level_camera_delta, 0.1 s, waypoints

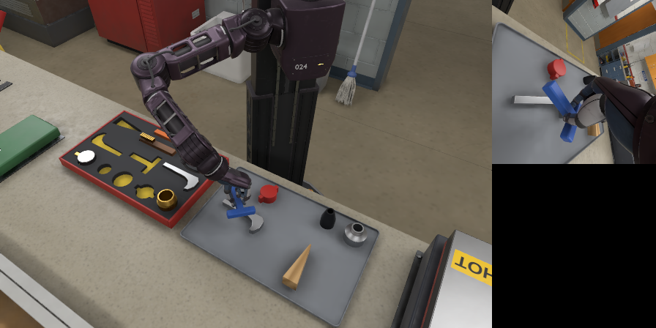R -21 761 580, 5 95 -32, 96 5 28, 6, tips 13 26 105, 13 52 106, 5 37 56, -8 34 50, -18 34 45. Base. Camera 849, 0 73 69, 100 0 0

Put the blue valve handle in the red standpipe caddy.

R499499502499501500494t501509498i501491498m500500501r500499501l501499500 B435443537
